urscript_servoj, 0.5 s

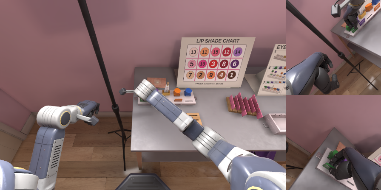R joints 3 38 -53 77 0 -79 49, 550 -9 49, -1 -7 -100, 100 -1 -1, 0, tips 15 38 124, 24 53 125, 6 53 125, -10 43 56, -22 42 51. L joints 102 19 -98 123 24 -81 -4, 402 228 97, 0 0 -100, -98 20 0, 11, tips 17 -29 107, 17 -65 108, 6 -43 74, -10 -40 66, -22 -39 59. Torso joints 609. Base. Head 0 53. Camera 108 1 662, 60 0 -80, 0 -100 0
servoj([0.0553, 0.6579, -0.9195, 1.3511, -0.0057, -1.3832, 0.8477]) # right
rq_move(255) # right
set_thumb([0.015, 0.038, 0.124]) # right
set_index([0.024, 0.053, 0.125]) # right
set_middle([0.006, 0.053, 0.125]) # right
set_ring([-0.010, 0.043, 0.056]) # right
set_little([-0.022, 0.042, 0.051]) # right
servoj([1.7814, 0.3344, -1.7162, 2.1436, 0.4213, -1.4169, -0.0648]) # left
rq_move(227) # left
set_thumb([0.017, -0.029, 0.107]) # left
set_index([0.017, -0.065, 0.108]) # left
set_middle([0.006, -0.043, 0.074]) # left
set_ring([-0.010, -0.040, 0.066]) # left
set_little([-0.022, -0.039, 0.059]) # left
set_torso([0.609])
set_base([0.000, 0.000, 0.0000])
set_head([0.0017, 0.9195])

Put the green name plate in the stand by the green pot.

servoj([0.0973, 0.6150, -0.9089, 1.3709, 0.0072, -1.3181, 0.8365]) # right
set_thumb([0.017, 0.057, 0.117]) # right
set_index([0.021, 0.044, 0.121]) # right
set_middle([0.005, 0.044, 0.120]) # right
set_little([-0.021, 0.041, 0.052]) # right
set_thumb([0.017, -0.028, 0.107]) # left
set_little([-0.021, -0.039, 0.059]) # left
set_base([0.000, 0.000, 0.0002])
